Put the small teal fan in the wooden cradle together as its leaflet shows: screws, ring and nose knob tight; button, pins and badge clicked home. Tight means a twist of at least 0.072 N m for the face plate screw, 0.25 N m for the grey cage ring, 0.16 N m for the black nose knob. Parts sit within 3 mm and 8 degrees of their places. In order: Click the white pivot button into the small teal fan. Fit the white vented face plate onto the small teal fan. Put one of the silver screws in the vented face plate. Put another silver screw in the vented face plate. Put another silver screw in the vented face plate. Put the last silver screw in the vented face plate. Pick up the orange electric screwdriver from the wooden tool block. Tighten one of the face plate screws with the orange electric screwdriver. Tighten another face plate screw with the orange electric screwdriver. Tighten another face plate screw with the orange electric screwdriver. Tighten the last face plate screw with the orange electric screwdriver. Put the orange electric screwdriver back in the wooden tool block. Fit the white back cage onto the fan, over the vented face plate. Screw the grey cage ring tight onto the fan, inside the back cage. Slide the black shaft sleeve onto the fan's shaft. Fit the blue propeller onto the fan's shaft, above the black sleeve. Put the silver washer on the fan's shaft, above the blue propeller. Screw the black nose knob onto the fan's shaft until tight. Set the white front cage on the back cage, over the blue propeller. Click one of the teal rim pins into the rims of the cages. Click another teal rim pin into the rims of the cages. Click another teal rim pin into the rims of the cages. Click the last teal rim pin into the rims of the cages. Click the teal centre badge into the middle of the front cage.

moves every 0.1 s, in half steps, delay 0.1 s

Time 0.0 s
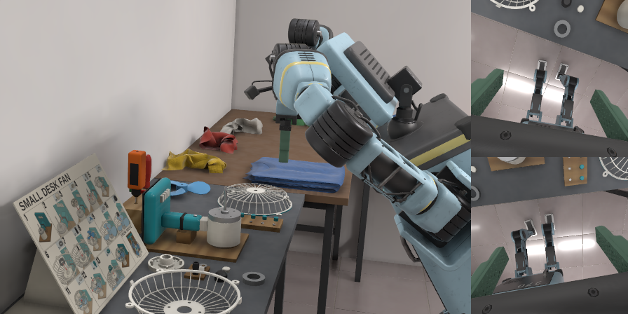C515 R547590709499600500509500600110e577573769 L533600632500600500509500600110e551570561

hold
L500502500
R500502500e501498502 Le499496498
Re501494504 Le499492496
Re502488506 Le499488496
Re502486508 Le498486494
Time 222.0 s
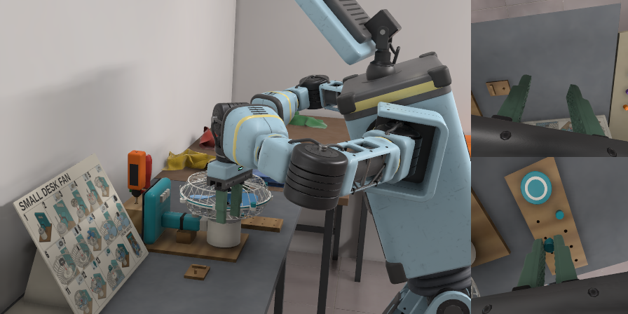C515 R512658740499600500536500593012e568589794 L502628600500600501448501415046e538582531

R440432465500534500500
R440432465501534502500
R437436462501534502500
R432444459500538500500
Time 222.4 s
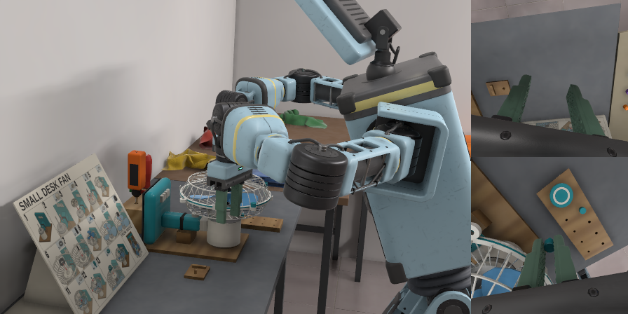C515 R499642732499600500559500581012e557583786 L502628600500600501448501415046e538582531

R430458460500540500500e447474442
R434478460500538500500
R448492469501530502500
R466502480501520502500
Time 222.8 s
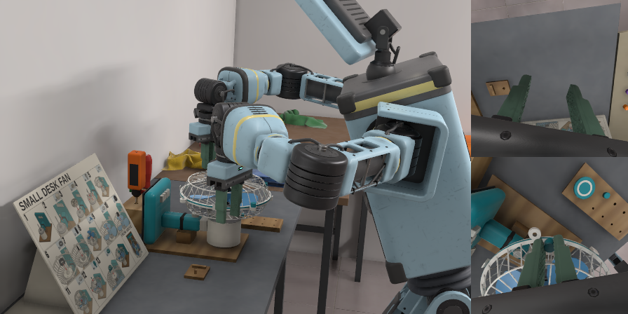C515 R485635723500600500579500561012e546578774 L502628600500600501448501415046e538582531

R480504490501510502500
hold
hold
hold
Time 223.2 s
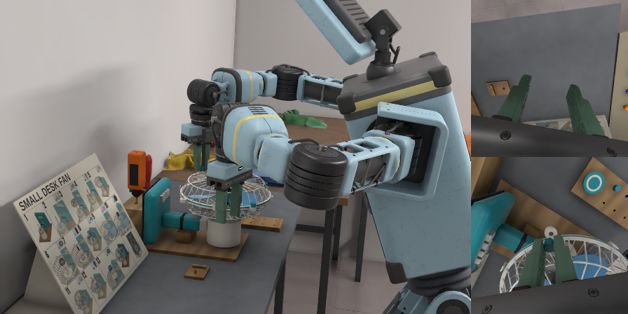C515 R481635721499600500583500555012e542579769 L502628600500600501448501415046e538582531

R503510501498500501500
R503520503496500501500
R501524504
R500518500
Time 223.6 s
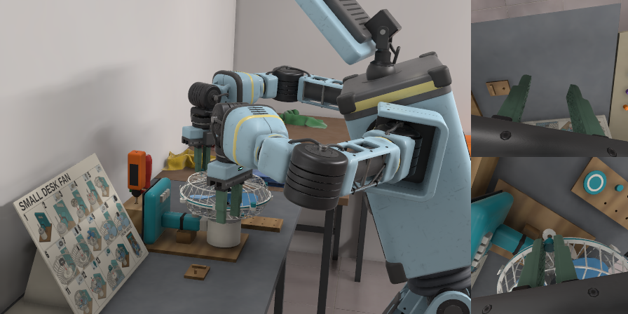C515 R482638721499600499583502555012e543580770 L502628600500600501448501415046e538582531

R499510498
R497504497
hold
R500506500
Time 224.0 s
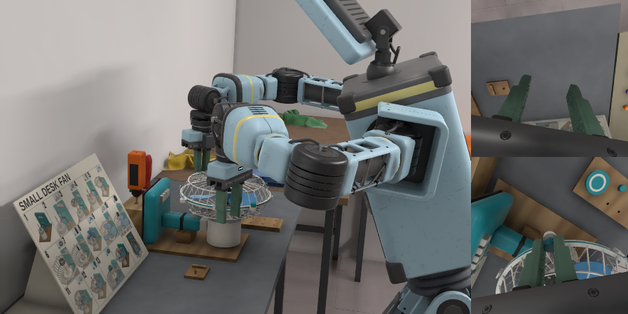C515 R482640721499600499583502555012e543581770 L502628600500600501448501415046e538582531

R500512500
R500520500
R500522500
R500522500
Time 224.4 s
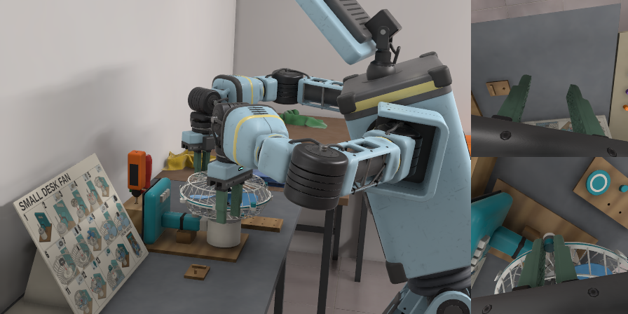C515 R482641721498600499583502555012e543582770 L502628600500600501448501415046e538582531

R500522500
hold
R500506500
R500500500
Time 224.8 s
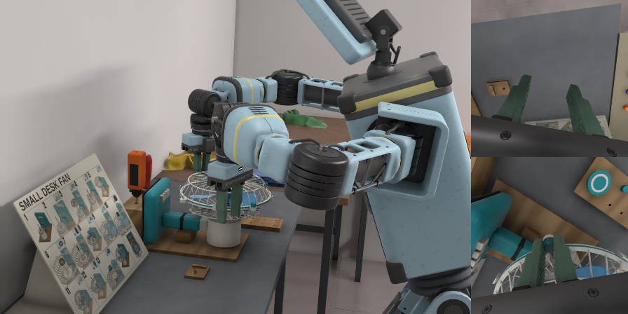C515 R482642721498600499583502555012e543583770 L503628600500600501448501415046e538582531

R500498500500500500500
hold
hold
hold
R500498500500500500512
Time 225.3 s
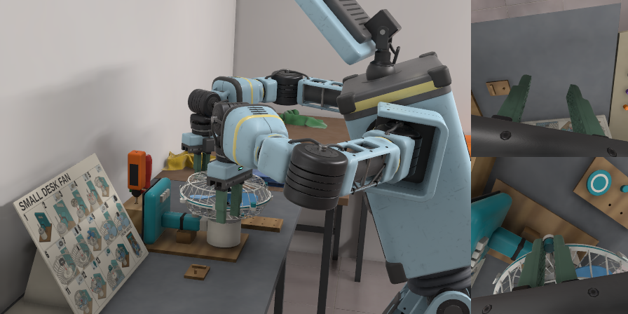C515 R482642721498600499583502555012e543583770 L502628600500600501448501415046e538582531

hold
hold
hold
R500498500
R500480500
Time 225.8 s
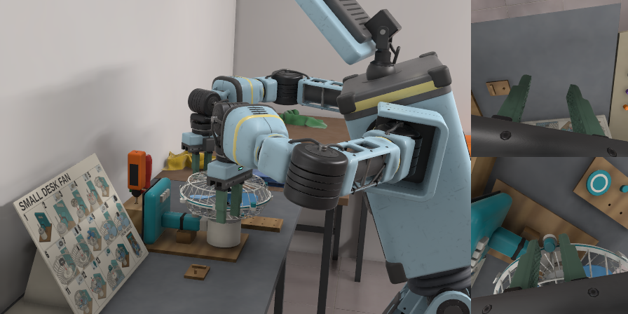C515 R482642721498600499583502555024e543582770 L502628600500600501448501415046e538582531

R503464503500506500500
R521466518500532500500
R543486534500558500500
R552520542500572500500
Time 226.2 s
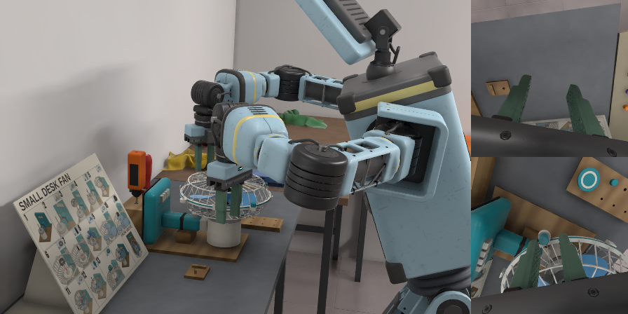C515 R485636724498600499591502541024e544580772 L502628600500600501448501415046e538582531

R552552544499576498500e541514548
R552568542499576498500
R549570541499574498500
R551572540499574498500
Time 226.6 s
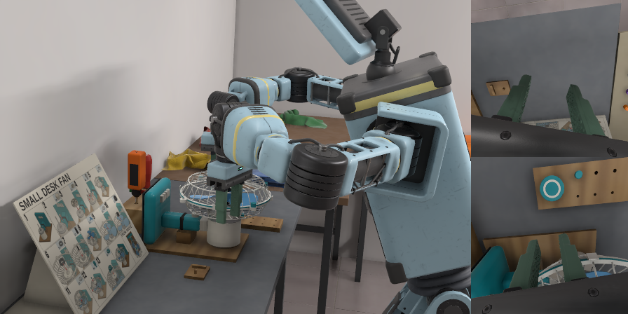C515 R496647733498600500599502486024e553582783 L502628600500600501448501415046e538582531

R552572542500574500500
R551572540500574500500
R548572539499570498500
R540572533499560498500e534524520
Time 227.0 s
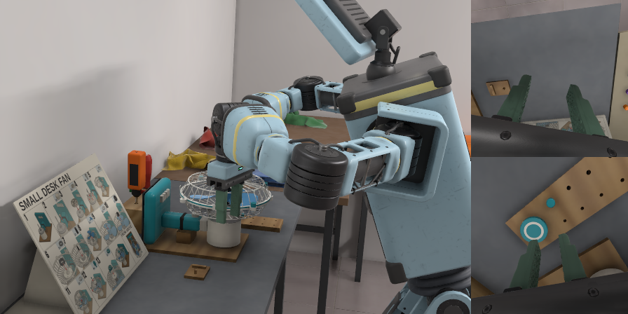C515 R507663742499600500577501436024e563590791 L502628600500600501448501415046e538582531

R532568527500548500500
R520558515500526500500
R508546504500508500500
R500524500
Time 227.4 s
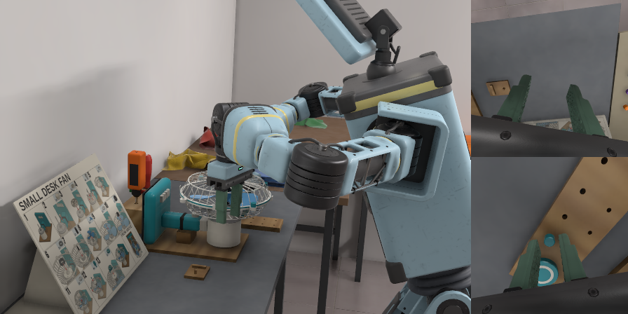C515 R513677746499600500556500417024e569595794 L502628600500600501448501415046e538582531

hold
hold
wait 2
R500500500500500500482
hold
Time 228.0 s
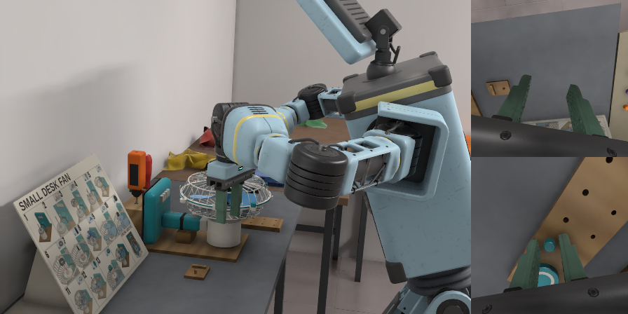C515 R513678746499600500556500417024e568597793 L502628600500600501448501415046e538582531

hold
hold
R500496500
R500476500
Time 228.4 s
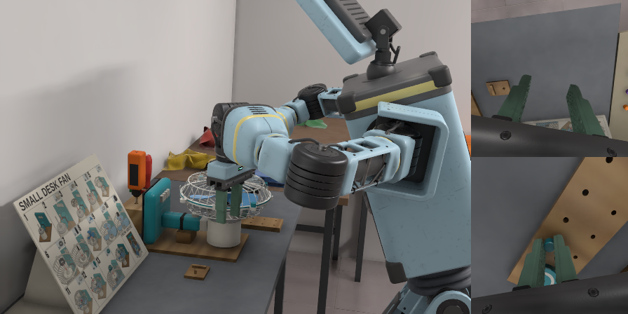C515 R513678746499600500556500417012e568597793 L502628600500600501448501415046e538582531

R497450499
R493432492
R489422480
R484416470e477462488
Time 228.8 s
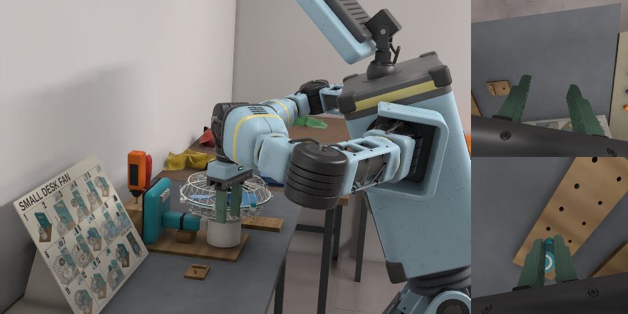C515 R512667745499600500556501417012e569593794 L502628600500600501448501415046e538582531

R477412461e469458483
R475412456
R474414454
R471416450
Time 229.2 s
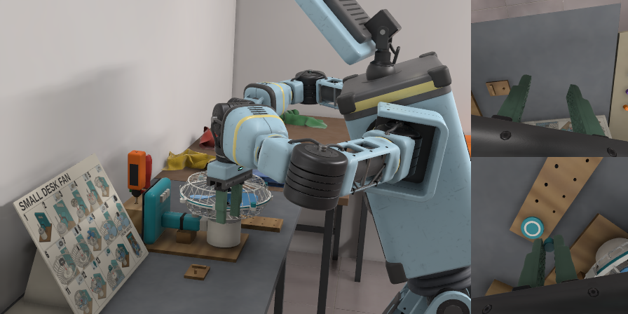C515 R507648737499600500556500417012e563585791 L502628600500600501448501415046e538582531

R468420447
R466428440
R461440431e448464443
R456460422
